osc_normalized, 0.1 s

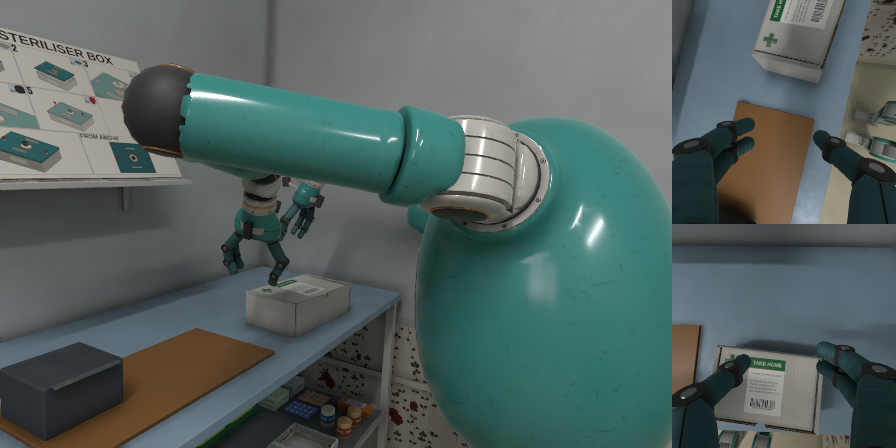R 599 -169 205, 40 6 -91, 16 -99 0, 72, tips 0 -45 146, 12 43 147, -12 44 147. L 466 103 175, 30 -27 -91, -94 -27 -23, 64, tips 0 41 146, 12 -40 147, -12 -41 147. Base. Camera -129 742 398, 54 -83 -14, -84 -55 5

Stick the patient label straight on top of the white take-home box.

done
